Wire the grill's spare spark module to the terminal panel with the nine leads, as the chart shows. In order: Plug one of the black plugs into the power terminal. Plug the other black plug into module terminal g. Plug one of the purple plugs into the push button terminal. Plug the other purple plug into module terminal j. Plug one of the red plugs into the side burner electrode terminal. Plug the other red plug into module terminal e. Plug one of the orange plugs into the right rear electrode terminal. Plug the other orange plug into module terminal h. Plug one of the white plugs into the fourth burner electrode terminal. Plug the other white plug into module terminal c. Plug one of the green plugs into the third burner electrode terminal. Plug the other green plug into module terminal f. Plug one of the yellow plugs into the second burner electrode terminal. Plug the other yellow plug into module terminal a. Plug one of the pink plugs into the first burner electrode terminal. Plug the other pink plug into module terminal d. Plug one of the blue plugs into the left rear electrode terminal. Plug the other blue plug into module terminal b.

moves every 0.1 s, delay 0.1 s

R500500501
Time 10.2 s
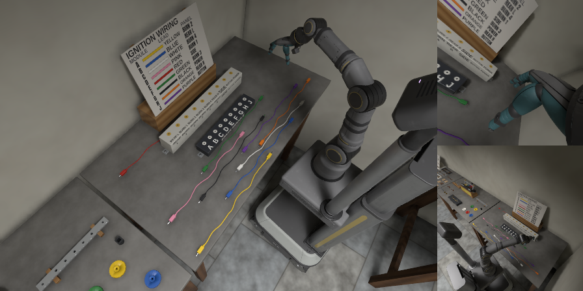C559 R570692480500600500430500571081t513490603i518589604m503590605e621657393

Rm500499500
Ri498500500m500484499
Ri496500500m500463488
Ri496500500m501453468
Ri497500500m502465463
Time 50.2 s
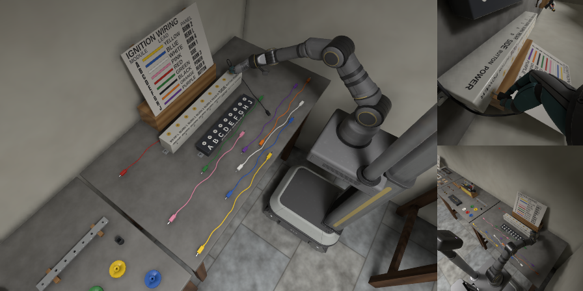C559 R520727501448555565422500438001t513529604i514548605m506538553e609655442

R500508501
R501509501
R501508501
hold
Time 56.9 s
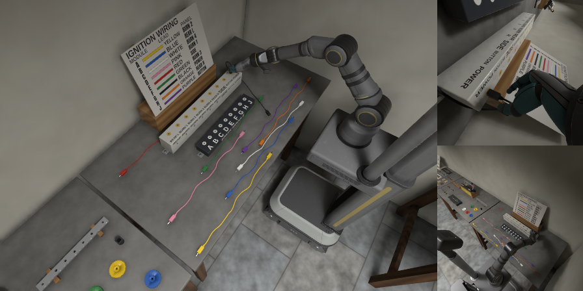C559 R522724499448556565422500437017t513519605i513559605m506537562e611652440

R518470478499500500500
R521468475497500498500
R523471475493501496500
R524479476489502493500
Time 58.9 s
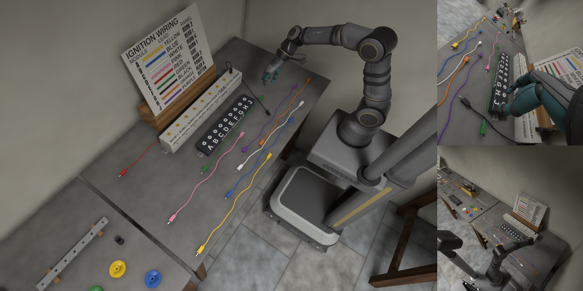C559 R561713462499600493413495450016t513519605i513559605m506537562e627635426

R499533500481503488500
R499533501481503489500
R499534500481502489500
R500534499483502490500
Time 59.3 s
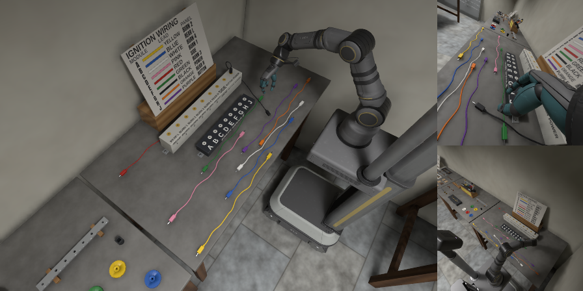C559 R561725461513594469411498454016t513519605i513559605m506537562e617644435

R500534497485502491500
R501531495489502493500
R503527495492501495500
R503520495
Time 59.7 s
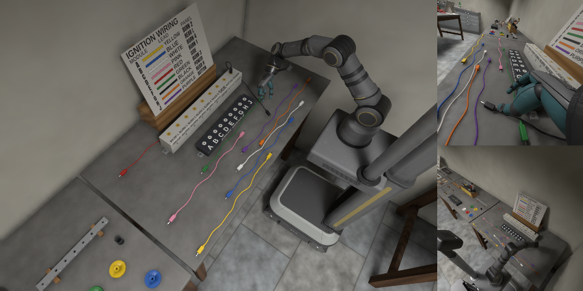C559 R561737459523584451410500457016t513519605i513559605m506537562e610655443

R503514496
R501507497
hold
R500500500
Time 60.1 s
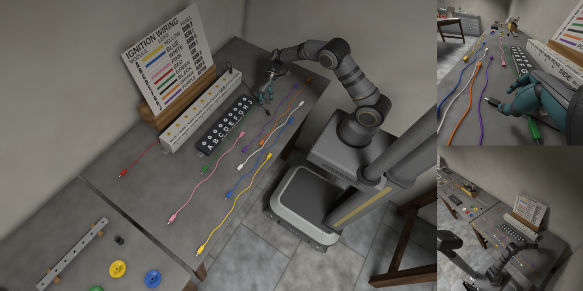C559 R562743457525582448410500457016t513519605i513559605m506537562e608658444

hold
hold
R502504497
R503509493501499501500
R505515489
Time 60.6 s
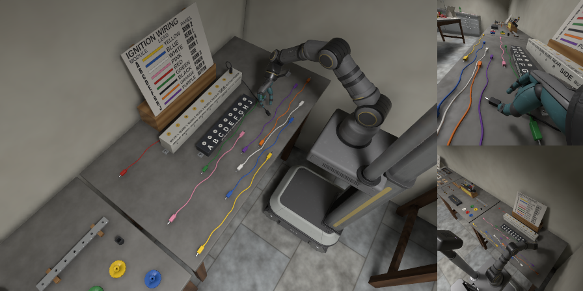C559 R562744457525582448410500457016t513519605i513559605m506537562e608658444

R506518488
R505516489501500500500
R504512492
R502507496
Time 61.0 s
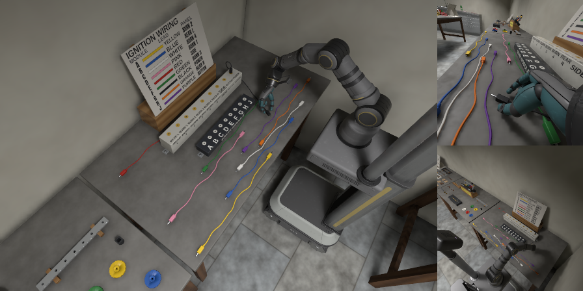C559 R564750452525583449410500456016t513519605i513559605m506537562e607659444

hold
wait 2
Rt500503500i500498500
Rt500506500i500496500
Ri500496500
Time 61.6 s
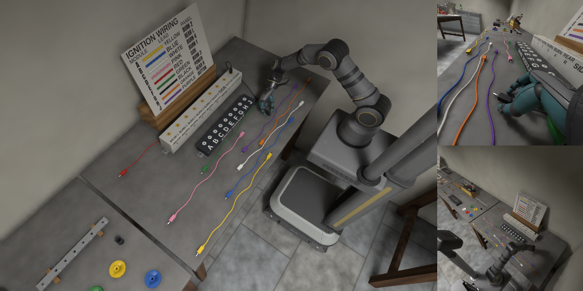C559 R565751452525583450410500456016t513519605i513559605m506537562e607659443

Rt500505500i500496500
Rt500504500i500496500
Rt500505500i500496500
Rt499505500i500495500
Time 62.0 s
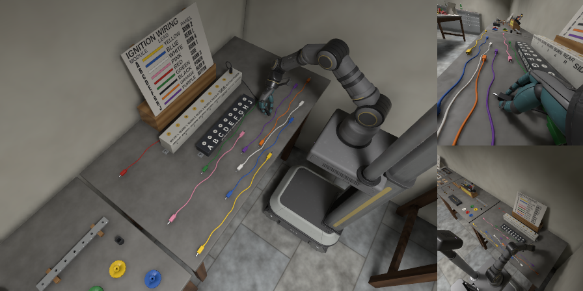C559 R565751452525583450410500456007t513526605i513554605m506537562e607659443

Rt499505500i500495500
Rt500504499i501496499
Rt501513495i502488495m500500498
Rt502521491i504480491m500500497
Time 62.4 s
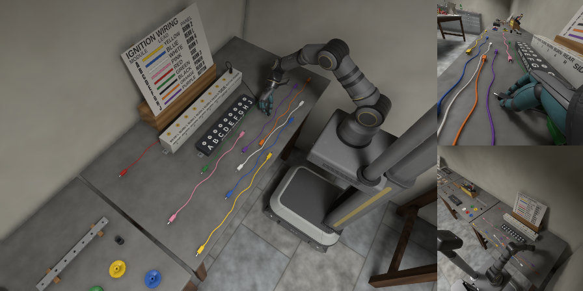C559 R565751452525583450410500456003t513529605i513551606m506537562e607659443

Rt502517493i503484493
R500499500t501510497i502491497m500500497
R500495501t501509497
R500491501m500500497
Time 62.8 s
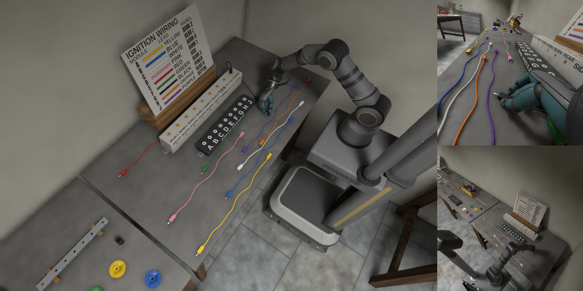C559 R565751452525583450410500456001t513530604i514550605m506537559e607659443

R499485502501499501500
R497481501503499503500
R495479500506498505500m500500498
R493479498509497508500
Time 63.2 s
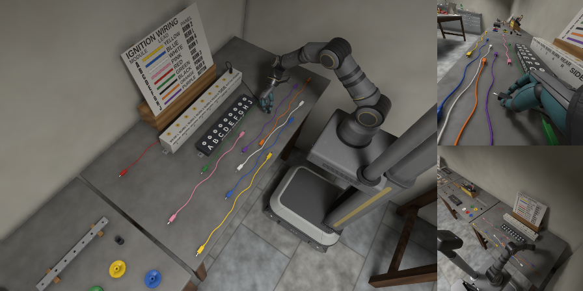C559 R564746452524584451410500456001t513530604i514550605m506537556e608656442

R492483495512496510500
R491487493515495512500m500500498
R490490492516495513500
R490490492517495514500
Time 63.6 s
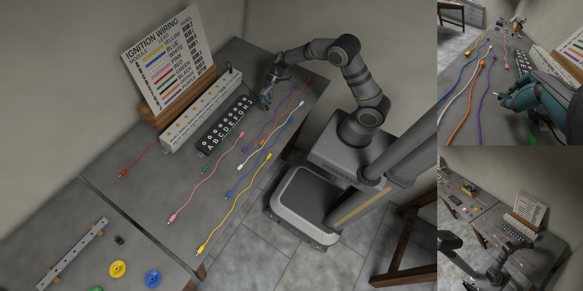C559 R561740451515592464413496451001t513530604i514550605m506537554e612649437

R490491493517495514500
R490491492517495514500
R490491492516494514500
R491491492516494513500
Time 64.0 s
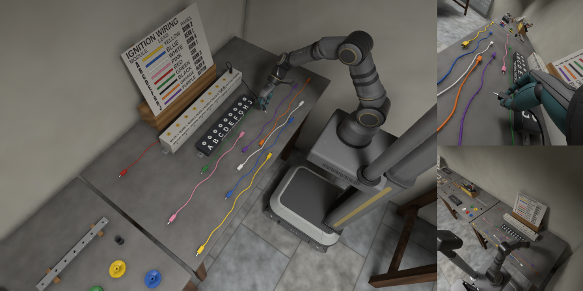C559 R557737449500599485417492445001t513530604i514550605m506537553e617642431

R491492492516495513500
R491492492516495514500
R491492492517495514500
R491492493517495514500
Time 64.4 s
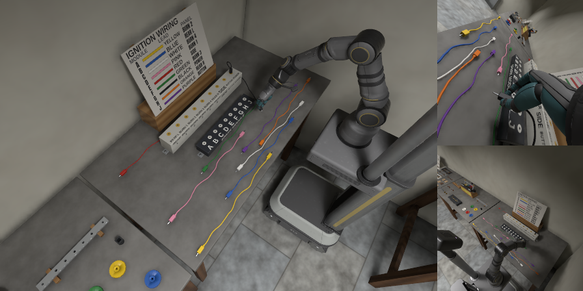C559 R553735446483598505423490437001t513530604i514550605m506537553e622637426

R490493493517495513500
R490493493516495514500
R490493492516494514500
R491493492516494514500
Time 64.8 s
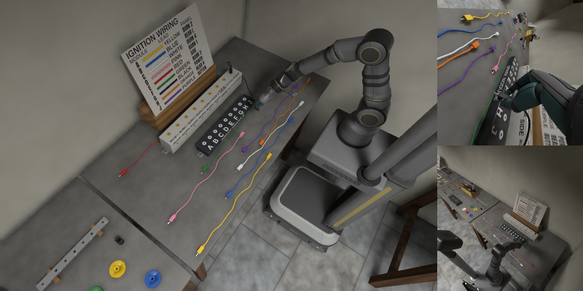C559 R548732444466591523429491430001t513530604i514550605m506537553e626634423

R491494493517495513500
R490494494517495514500
R489494494517495514500
R488495495516495513500t502510497m500501500
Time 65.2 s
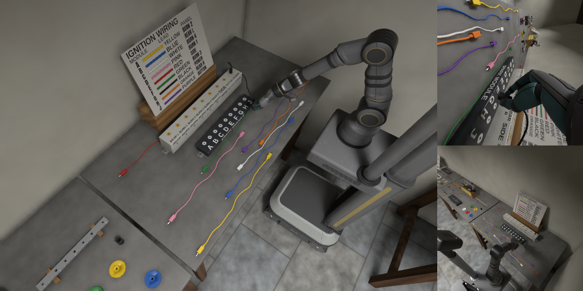C559 R544729442449577538435494424001t514530604i514550605m506537553e628633420

R485498500514496511500
R481502506511496509500
R476506513507497506500
R473511518504498504500
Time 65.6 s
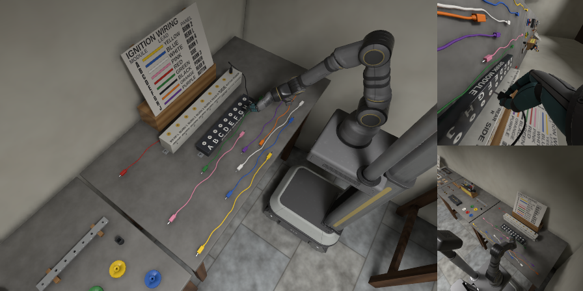C559 R539728441436561547440499420002t515530604i514550605m506538553e625634420

R473512519
R476512518t500511496i501490496
R483509513t500510497i501491497
R490507509
